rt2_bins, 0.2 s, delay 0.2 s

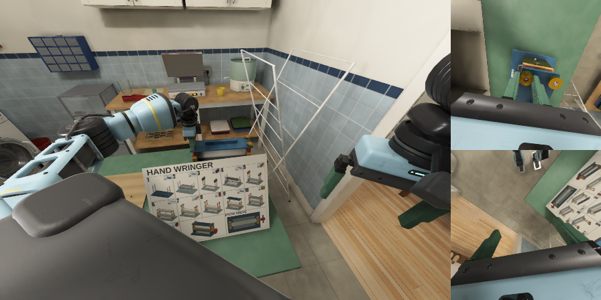R 346 -116 1193, 0 0 -100, 0 100 0, 110. L 530 423 999, -1 1 -100, 85 52 -1, 26. Base. Head 27 40. Camera 107 38 1439, 68 35 -64, 45 -89 0

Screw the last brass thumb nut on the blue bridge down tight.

0 128 128 128 128 128 128 0 128 128 128 127 129 50 215 128 128 128 128 128
